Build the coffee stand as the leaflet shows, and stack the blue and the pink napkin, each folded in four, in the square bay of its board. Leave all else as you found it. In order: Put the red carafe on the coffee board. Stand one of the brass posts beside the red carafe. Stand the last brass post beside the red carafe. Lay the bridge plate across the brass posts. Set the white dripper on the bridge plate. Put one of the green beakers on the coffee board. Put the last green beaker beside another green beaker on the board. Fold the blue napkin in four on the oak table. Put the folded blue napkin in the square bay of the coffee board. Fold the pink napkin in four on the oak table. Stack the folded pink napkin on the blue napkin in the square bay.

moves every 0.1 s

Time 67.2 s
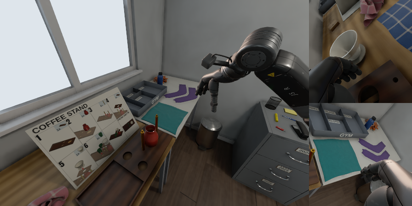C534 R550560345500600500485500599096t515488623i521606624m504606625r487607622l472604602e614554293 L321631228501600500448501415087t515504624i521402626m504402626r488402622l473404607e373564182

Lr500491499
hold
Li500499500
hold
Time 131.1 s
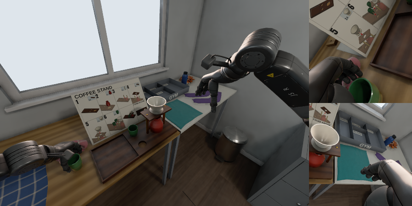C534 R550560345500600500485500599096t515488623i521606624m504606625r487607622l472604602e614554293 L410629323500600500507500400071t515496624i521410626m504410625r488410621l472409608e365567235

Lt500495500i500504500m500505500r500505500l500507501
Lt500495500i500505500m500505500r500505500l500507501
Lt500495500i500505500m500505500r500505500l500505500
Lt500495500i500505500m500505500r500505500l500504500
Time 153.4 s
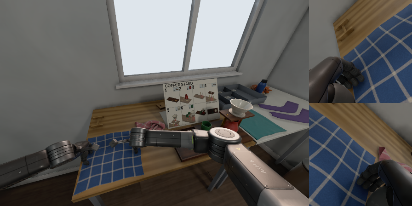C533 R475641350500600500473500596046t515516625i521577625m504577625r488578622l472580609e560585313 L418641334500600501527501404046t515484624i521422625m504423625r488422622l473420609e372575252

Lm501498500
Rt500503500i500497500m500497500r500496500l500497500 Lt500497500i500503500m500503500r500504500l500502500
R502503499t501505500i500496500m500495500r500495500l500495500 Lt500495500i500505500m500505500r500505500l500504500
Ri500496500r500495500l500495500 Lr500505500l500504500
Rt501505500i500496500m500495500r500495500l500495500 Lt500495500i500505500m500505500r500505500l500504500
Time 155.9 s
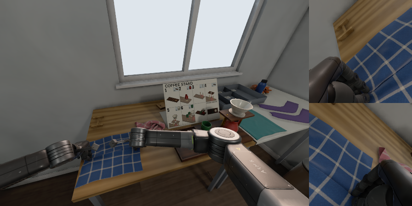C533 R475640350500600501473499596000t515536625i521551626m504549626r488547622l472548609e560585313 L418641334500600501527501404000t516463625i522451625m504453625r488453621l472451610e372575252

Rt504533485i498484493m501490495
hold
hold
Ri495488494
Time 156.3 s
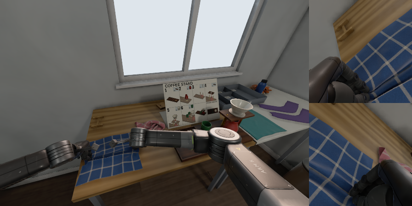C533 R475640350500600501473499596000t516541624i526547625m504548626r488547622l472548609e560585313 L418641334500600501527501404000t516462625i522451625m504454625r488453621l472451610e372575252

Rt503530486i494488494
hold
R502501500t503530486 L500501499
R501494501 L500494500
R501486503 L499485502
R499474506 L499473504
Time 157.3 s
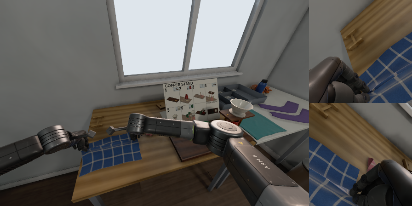C534 R473625355500600500473500596000t516542624i526548625m504548626r488547622l472548609e559577315 L416625339500600500527500404000t516462625i522450625m504454625r488453621l472451610e372570254

R491467531500499500500 L493467530
R490470533 L492469533e510487521
R490469535 L491469535e511486521
R489470535 L491470535500499501500
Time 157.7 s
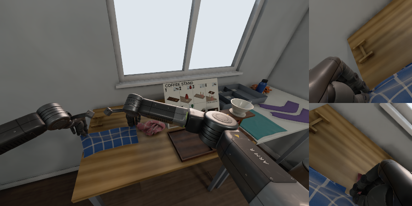C534 R470614366500600500472500596000t516542624i526548625m504548626r488547622l472548609e551569316 L413614350500600499528499404000t516462625i522450625m504454625r488453621l472451610e376564261

R490471534500499500500 L492470533
R491476527 L493475527
R494481520 L495481520501499500500
R497490510 L498489510
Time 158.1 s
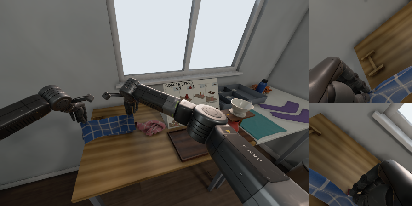C534 R465603380501600499471501596000t516542624i526548625m504548626r488547622l472548609e540563315 L409603363500600499529499404000t516462625i522450625m504454625r488453621l472451610e381561269

L500495503
R502499499
hold
hold
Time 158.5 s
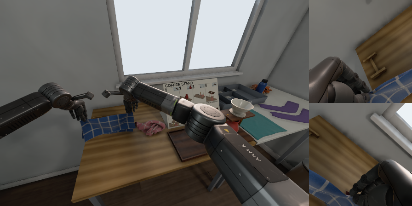C534 R465602381500600500471500596000t516542624i526548625m504548626r488547622l472548609e539562315 L409602364500600499529499404000t516462625i522450625m504454625r488453621l472451610e382561269

hold
hold
hold
hold
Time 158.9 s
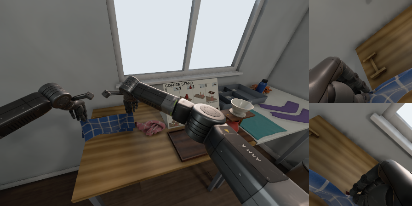C534 R465602381500600500471500596000t516542624i526548625m504548626r488547622l472548609e539562315 L409602364500600499529499404000t516462625i522450625m504454625r488453621l472451610e382561269

hold
hold
hold
hold
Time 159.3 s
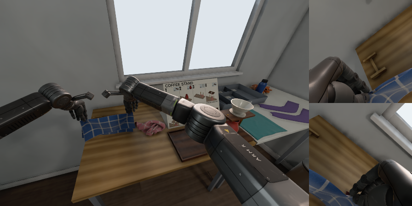C534 R465602381500600500471500596000t516542624i526548625m504548626r488547622l472548609e539562315 L409602364500600499529499404000t516462625i522450625m504454625r488453621l472451610e382561269

hold
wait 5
R501505499 L501504499
R501512499 L501511498
R502521496501500501500 L502521495501500501500
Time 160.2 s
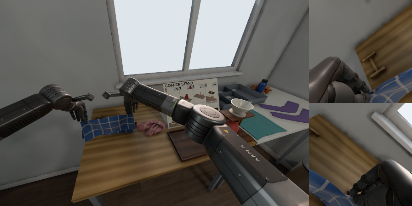C534 R465605381500600500471501596000t516542624i526548625m504548626r488547622l472548609e539564315 L409604364500600499529499404000t516462625i522450625m504454625r488453621l472451610e382562269

R503525491503500501500e513514501 L504525491503500501500
R507528481506500501500 L507528481505500502500
R510526473508500502500 L509526473507500502500
R511525467508500503500 L510525467509500502500e486511476
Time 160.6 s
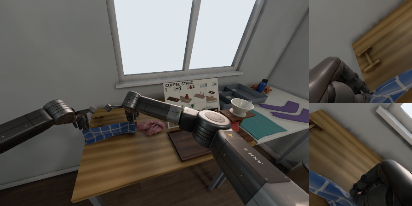C534 R467615375499600507471493596000t516542624i526548625m504548626r488547622l472548609e548570315 L411615357498600505529506405000t516462625i522450625m504454625r488453621l472451610e378567263

R511525465508500503500 L511525465509500502500
R511524465509500503500 L511524465509500503500
R511524464509500503500 L512524465509500503500
R511521464509500503500e520519494 L512521464509500503500
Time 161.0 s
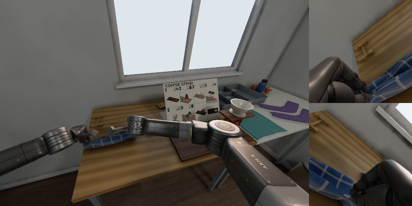C534 R470624363495598518472481594000t516542624i526548625m504548626r488547622l472548609e559579314 L414624346494598517529518406000t516462625i522451625m504454625r488453621l472451610e373572253

R512520464509500503500e517518493 L512520463509500503500
R512519463508500502500e515519493 L511519463509500503500
R511519463508500502500e512521492 L511518464508500502500
R511516466506500502500e509518492 L511515466506500501500
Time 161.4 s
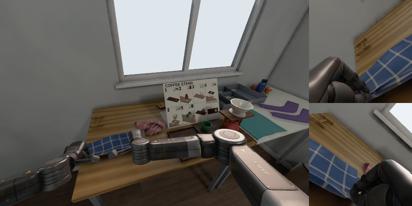C534 R475633348491595531473468591000t516542624i526548625m504548626r488547622l472548609e566587312 L419633331490595531528532409000t516462625i522451625m504454625r488453621l472451610e370577245

R510513469505500501500e507514493 L511512469504501501500
R509509474 L509509473503500501500
R507507477501500500500 L507506477502500501500
R506503481 L506504481
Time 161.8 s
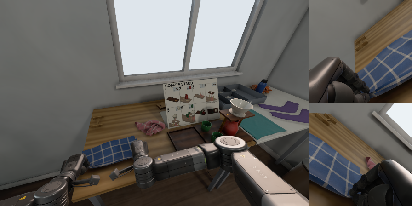C534 R478638337490593536473463589000t516542624i526548625m504548626r488547622l472548609e568592309 L422637320489593535527537411000t516462625i522451625m504454625r488453621l472451610e369580240

R505503485 L505502485
R503501492 L504500492
R502500497
hold
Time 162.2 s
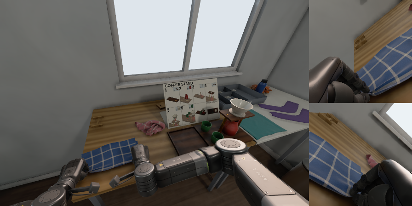C534 R479638333490593535473463589000t516542624i526548625m504548626r488547622l472548609e569594309 L424638316489593535527537411000t516462625i522451625m504454625r488453621l472451610e369581239

hold
L501499499
Rt502524489i493491496m501494496r500502500l499503500 Lt502474489i497514494m500503498r500497501l500498500
Rt501505497i495503500m500508500r499510501l498512501 Lt500492495i499498499m500490500r499489501l498489501
Rt500482500i497520501m500517499r499521501l499524501 Lt499514500i499480501m500474503r499478502l499476501
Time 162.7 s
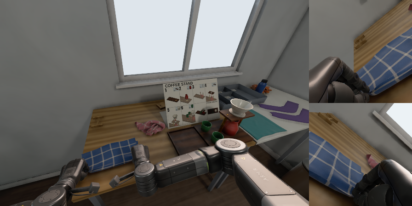C534 R479638333490593535473463589000t514543623i522553626m504554626r487553623l471556610e569594309 L424638316489593535527537411000t515461624i522449626m504448624r487446622l471444610e369581239

Rt501476501i499522500m500523499r500522500l501521500 Lt499522500i500476500m500473501r500479500l501476500
Rt501473501i499519500m500519500r501515499l501514499 Lt500523501i499477498m500482500r501481499l502484499
Rt500486500i499512499m500512500r501508499l501509499 Lt500511500m500492499l502493499
Rt500492500r500507499 Lt500505500i499495500l501496499
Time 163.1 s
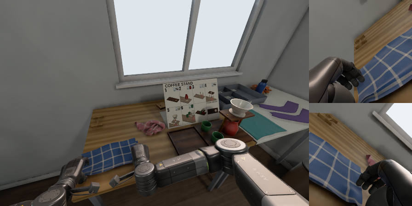C534 R479638333490593536473463589038t515521624i521574626m504575626r488572622l472575610e569594309 L424638316489593535527537411040t515480624i521425625m504425625r488425622l472424610e369581239

Rt500494500 Lt500504501
Rt500494500r500503500
Rt499493501 Lt500505501
R501500499 Lt500505500
hold
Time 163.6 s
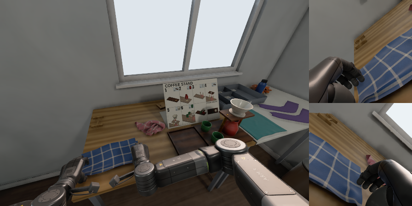C534 R479638333490593535473463589043t515519624i521576625m504576625r487577622l472578609e569594309 L424638316489593535527537411042t515481624i521423626m504424626r488423622l473421609e369581239

Rt499494501 L501499499t500506500
R501500499t500494501
R502498497t500493500 L501497498
R503494494 L502493495
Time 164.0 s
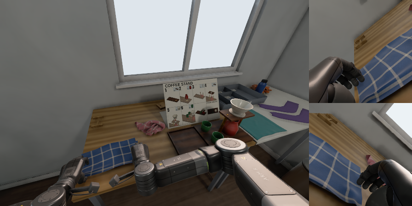C534 R479638333490593535473463589045t515517625i521576625m504576625r488577622l472578609e569593309 L424638316489593535527537411045t515484624i521423626m504424626r488423622l473421609e369581239

R501487492500496499500 L500485493499501500500
R496478493499490498500t500501500e505481507 L497474494497503500500t500498500
R492475496498484497500t500504500 L490466500493506500500t500497500
R489478499498481496500t500505500 L481462508490509499500t500497500
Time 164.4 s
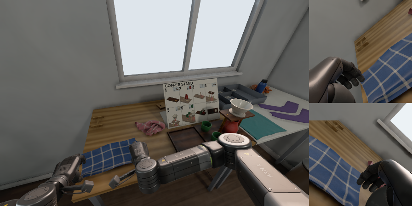C533 R478631331488594533462465586048t515514624i521577625m504576625r488577622l472578609e571588311 L422629314490595531523533408046t515485624i521423626m504424626r488423622l473421609e367575235

R488484502498481495500 L475461513487511498500t500498500
R488486504497481495500 L471458516486512498500
R488489504497481496500e504476506 L471458516486512498500
R488491503497480496500 L472459516486513498500
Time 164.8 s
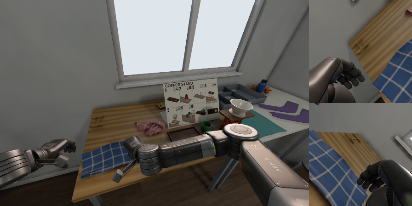C534 R472625331487596526438472573045t515517624i521577625m504576625r488577622l472578609e573579313 L411614320496599514509514401045t515483624i521423626m504424626r488423622l473421609e364564228

R488494503497480496500 L476463514488512498500
R487495504497481496500 L481469511490510498500
R486498503497481496500 L488480506493507499500
R485500503498481496500 L495490502
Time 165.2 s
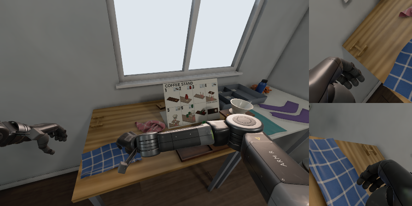C534 R467624333487597518419479554045t515517624i521577625m504576625r488577622l472578609e572570315 L402602324500600500495500400045t515483624i521423626m504424626r488423622l473421609e365561230

R486501503498481496500
R487501504497481496500e483475505
R487502503497481496500e480473504 Le500496500
R487502503498481496500e478478503
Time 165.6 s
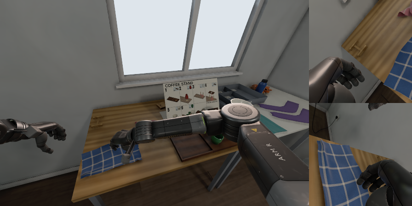C534 R461625334489599511406486531045t515517624i521577625m504576625r488577622l472578609e565561317 L402601324500600499494499400045t515483624i521423626m504424626r488423622l473421609e365560230

R487502504498481496500e477487502
R487503504497481496500e478502501
R486502504497481496500
R486502502497480496500
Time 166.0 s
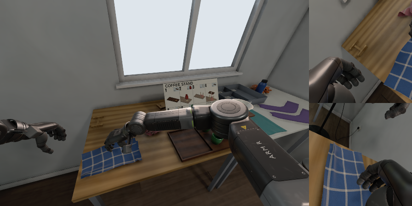C534 R455627336493600506400493506045t515517624i521577625m504576625r488577622l472578609e556560317 L402601324500600500495500400045t515483624i521423626m504424626r488423622l473421609e365560230

R487503502498480495500
R487503502498480495500
R488502501498482496500
R490502501498486497500
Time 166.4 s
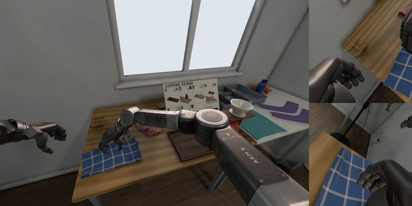C534 R450628337498600501402498482045t515517624i521577625m504576625r488577622l472578609e545568316 L402601324500600500495500400045t515483624i521423626m504424626r488423622l473421609e365560230

R494500501499491498500
hold
hold
hold
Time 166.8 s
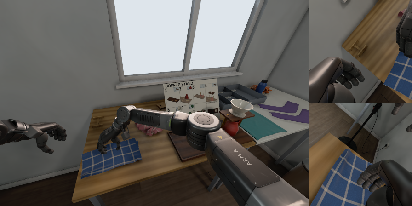C534 R448629337501600499404501472045t515517624i521577625m504576625r488577622l472578609e540570315 L402601324500600500495500400045t515483624i521423626m504424626r488423622l473421609e365560230

hold
hold
L502499499
hold
R501499499
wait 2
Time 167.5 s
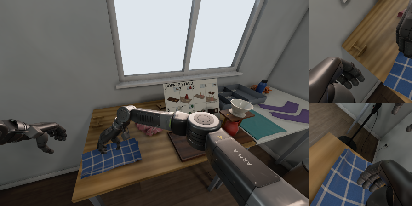C534 R448629337501600500404501472045t515517624i521577625m504576625r488577622l472578609e540570315 L403601324500600500495500400045t515483624i521423626m504424626r488423622l473421609e365560230

R500503499500498501500t500501500r500498500l501499500
R499509500500496501500t500507499i500497500m500498499
R498517501500495500500t500502500i500499500m500498500l500499500
R497521501500494500500t500504500i500498500
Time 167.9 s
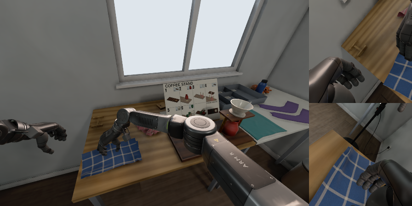C534 R447634338500600500406500467040t515520624i521575625m504575625r488575622l472577609e538573314 L403601324500600500495500400045t515483624i521423626m504424626r488423622l473421609e365560230

R498521501500495500500t501510499i500495500m500497500
R500517500t500499500i500499500m500499500
R501512499
R501506499m500501500
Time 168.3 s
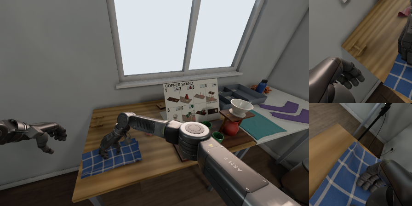C534 R447641338500600500407500464037t515521624i521573625m504573625r488575622l472577609e534578312 L403601324500600500495500400045t515483624i521423626m504424626r488423622l473421609e365560230

R501503499
hold
Rt500498501i500501501 L501499500
Ri500502501m500502501
hold
Rt500497500m500501500
Ri501502500
Rt500502500i500497500m500497500r500497500l500498500
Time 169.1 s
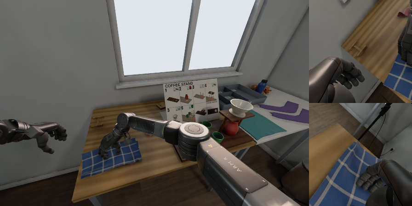C533 R446641338500600500407500464038t515520624i521573625m504574625r488575622l472577609e533578312 L403601324500600500495500400045t515483624i521423626m504424626r488423622l473421609e365560231

Rt500504500i500495500m500496500r500495500l500496500
Rt500504500m500496500r500495500l500496500
Rt500505500i500494500m500495500r500495500l500496500
Rt500505500i500494500m500495500r500495500l500495500
